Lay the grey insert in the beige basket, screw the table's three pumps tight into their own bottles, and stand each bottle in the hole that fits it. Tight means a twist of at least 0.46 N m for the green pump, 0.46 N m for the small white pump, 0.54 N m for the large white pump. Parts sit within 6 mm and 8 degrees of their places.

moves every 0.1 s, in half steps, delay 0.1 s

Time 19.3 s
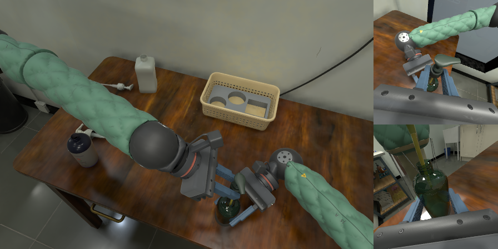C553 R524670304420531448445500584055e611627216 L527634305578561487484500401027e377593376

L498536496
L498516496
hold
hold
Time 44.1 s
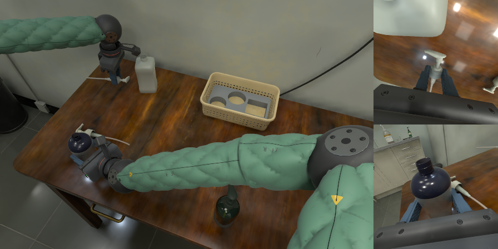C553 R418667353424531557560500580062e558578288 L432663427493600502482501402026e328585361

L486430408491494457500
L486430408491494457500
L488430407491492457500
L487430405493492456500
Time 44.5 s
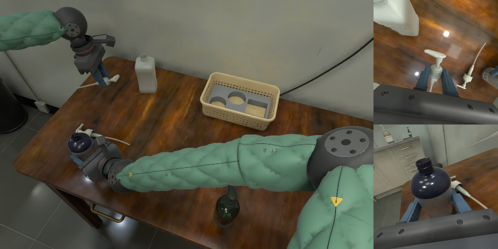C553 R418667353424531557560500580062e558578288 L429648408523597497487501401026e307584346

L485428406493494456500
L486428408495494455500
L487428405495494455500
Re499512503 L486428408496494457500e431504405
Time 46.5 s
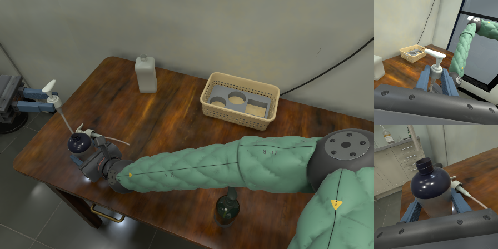C553 R417667353424531557560500580062e558579288 L421612352598517506506500400026e264602275

L500498496
hold
L501498497
hold
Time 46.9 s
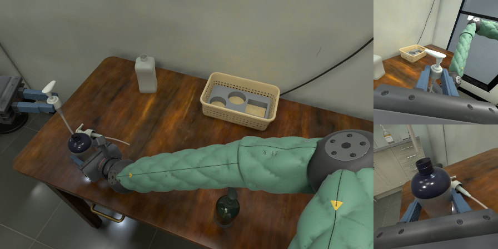C553 R418668353424531557560500580062e558579288 L421612352598517506506500400026e264602275

hold
L501510497502500499492
L501526497
L500550500503500501500
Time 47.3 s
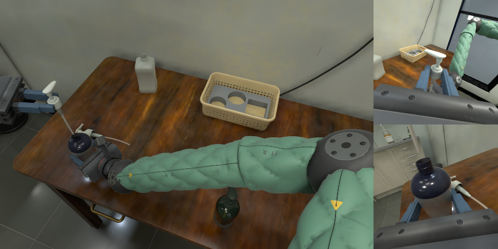C553 R418668353424531557560500580062e558579288 L421613352598517506506500400026e264603275

L500568500
L501580497
L500576496
L499558494
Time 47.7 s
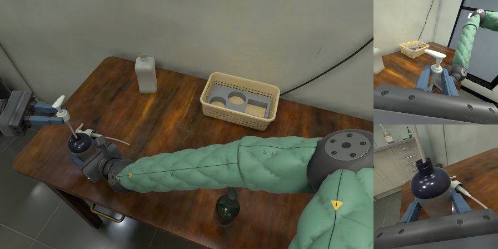C553 R418668353424531557560500580062e558579288 L421627352598517506506501400026e265607275

L500538496
L500518496
hold
hold
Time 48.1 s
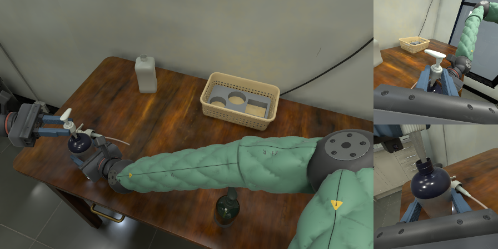C553 R418668353424531557560500580062e558579288 L421637352598517506506501400026e266611274

hold
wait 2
L501494497
hold
hold
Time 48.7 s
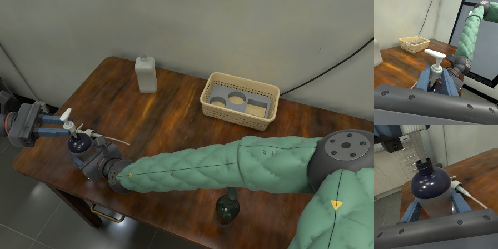C553 R418668353424531557560500580062e558579288 L421637352598518506506501400026e266611275

hold
L501498497
L503502496
L503506496
L501508497497500499500
L501516497
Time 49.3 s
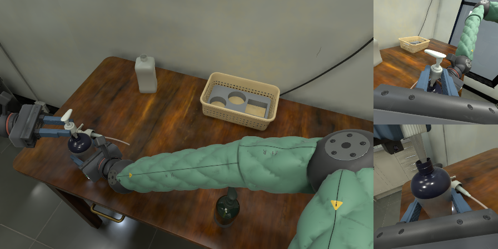C553 R418668353424531557560500580062e558579288 L421638352598518506506501400026e266611275

L500524496500500500500
L500526496
L499520498
L499514498
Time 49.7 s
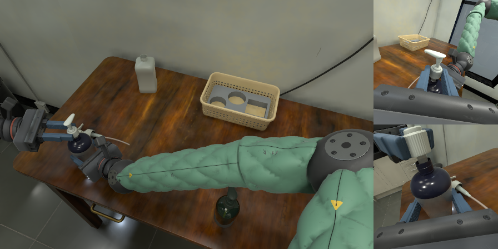C553 R418668353424531557560500580063e558579288 L421643351598517506506500400026e267614275

L501510497
hold
R501498497500500500504
hold
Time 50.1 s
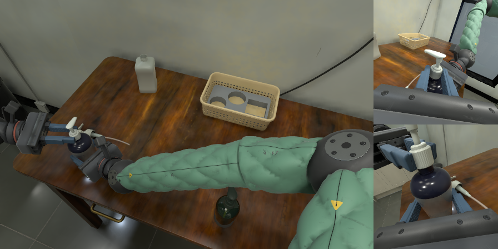C553 R418668353424531557560500580064e558579288 L421646352598517506506500400026e267615275

hold
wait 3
L499500498500500500490
L501504497500500500540
L501502497500500500540
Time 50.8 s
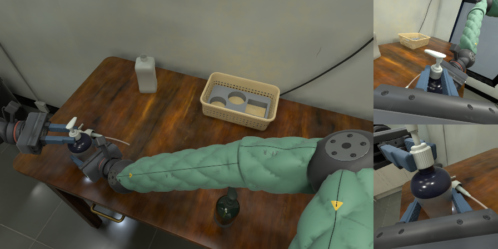C553 R418668353424531557560500580064e558579288 L421646352598517506506500400026e267615275

R499496498500500500500 L501500497500500500540
L501498497500500500540
L499496498502500499522
L500496496
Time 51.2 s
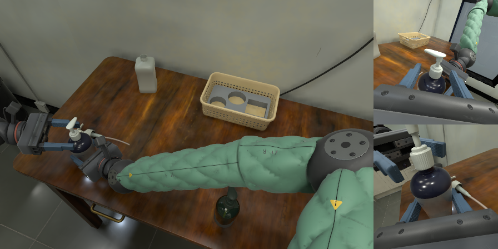C553 R418668353424531557560500580064e558579288 L421647352598517506506500400066e267615275

hold
hold
R501498497 L499498498499502503500
L499498498499510516500
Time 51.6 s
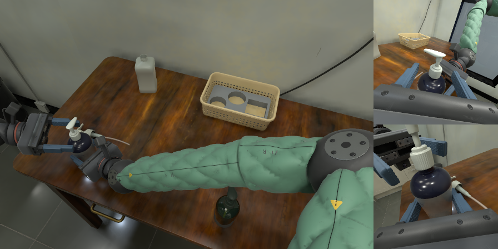C553 R418668353424531557560500580064e558579288 L421647351598517506506500400076e267616275

L501498497501518529500
L503498496503526541500e511402587
L502498495506530546500
L500498496509532552500
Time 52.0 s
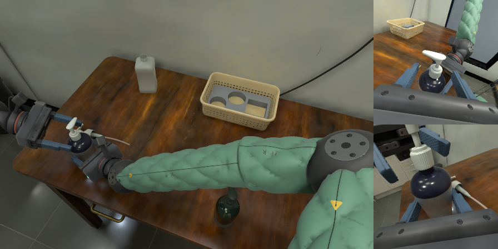C553 R418668353424531557560500580064e558579288 L421647351592539492491501400076e267600286

L500500496514532565500e540446599
L500500496518528578500
L499500498525516586500
L497498499528502589500
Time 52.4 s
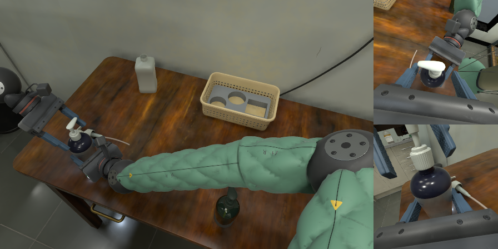C553 R418668353424531557560500580064e558579288 L421648351558579481470500405076e274588305

L498498501524478585500
L497496499516454575500
L498496496506426551500
L498496496501404524500
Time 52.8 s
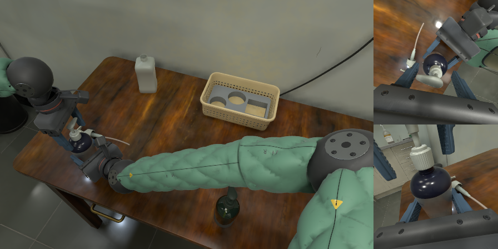C553 R418668353424531557560500580064e558579288 L421648352507600499493499400076e291584330

L497496495500394509500
L497496495499390503500
L501496497498392501500
L501498497500392500500
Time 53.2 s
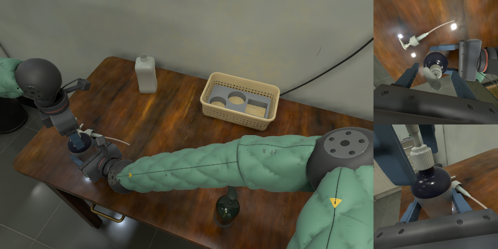C553 R418668353424531557560500580064e558578288 L420648351500600500565500424076e296583335

L501498497500394500500
L501496497500398500500e500496504
L501496497500422500500
L501496497500452500460
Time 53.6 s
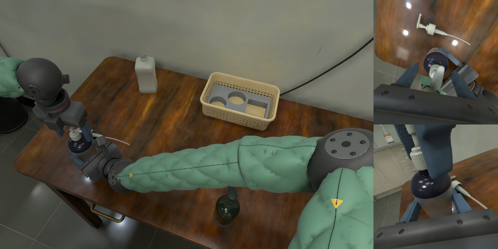C553 R418668353424531557560500580064e558579288 L420648352500600500599500489076e296583336

L500498496500478500460
L501498497500492500460
L501498497500498500460
L501496497500500500460
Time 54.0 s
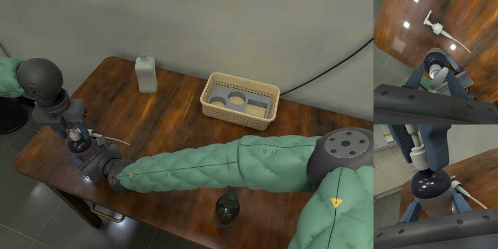C553 R418668353424531557560500580064e558579288 L420648352500600500600500505042e296583336

L499496498502502499466
hold
L501496497500500500500
L501496497500506500500
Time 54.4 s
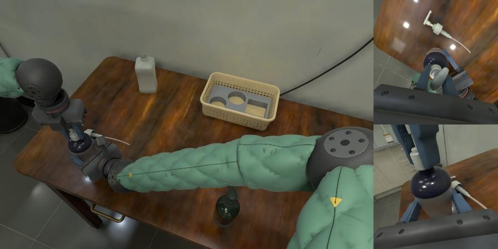C553 R418668353424531557560500580064e558578288 L420648352500600500600500504026e296583335

L501496497500532500500
L501496497500562500500
L501496497502588499500
L501496497502600499500
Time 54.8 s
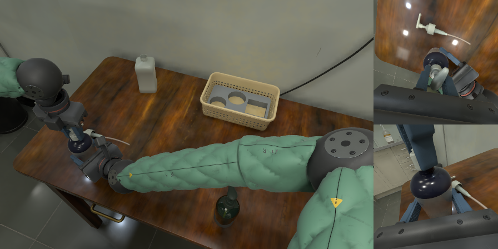C553 R418668353424531557560500580064e558579288 L420648351500600500596500473026e296583336

L501496497500604500500
L501496497500606500500
L501496497500606500500
L501496497502608499500
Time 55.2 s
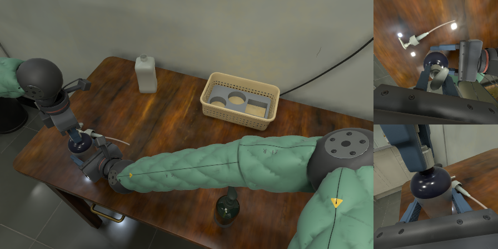C553 R418668353424531557560500580064e558579288 L420648352500600500550500413026e296583336

L501496497502608499500
L501496497500606500500
L501496497500604500500
L501496497499606498500
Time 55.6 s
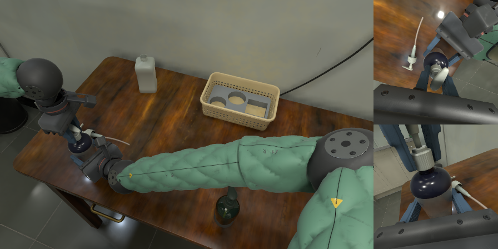C553 R418668353424531557560500580064e558579288 L420648352500600500474500404026e296584336

L501496497499608498500
L501496497500606500500
L502496495500608500500
L502496495499606498500
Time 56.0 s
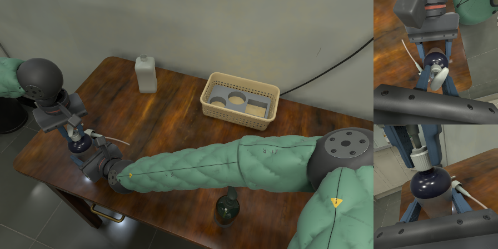C553 R418668353424531557560500580064e558579288 L420648352500600500413499450026e296584336

L500496496499608498500
L501496497499606498500
L500496496500608500500
L500496496500606500500
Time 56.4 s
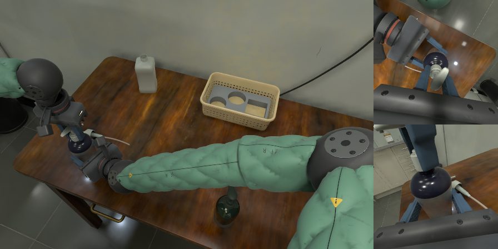C553 R418668353424531557560500580064e558578288 L420648352500600500404500527026e296584336

L501496497500606500500
L501496497500604500500
L500496496500594500500
L500496496500572500500
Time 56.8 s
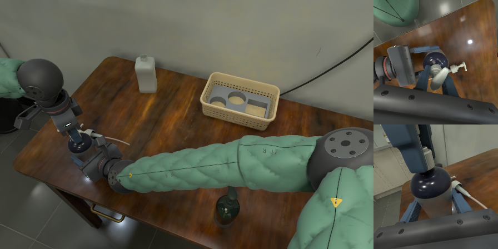C553 R418668353424531557560500580064e558579288 L420648352500600500449500586026e296584336

L500496496500542500500
hold
hold
L501496497500500500540
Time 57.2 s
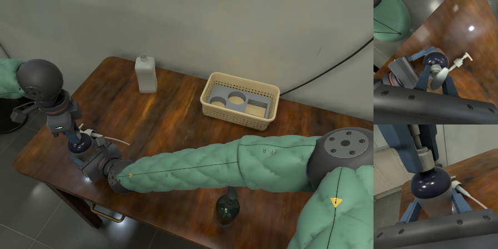C553 R418668353424531557560499580064e558579288 L420648351500600500473500596026e296584336

L501496497500500500540
L501496497500500500540
L499496498500500500533
hold
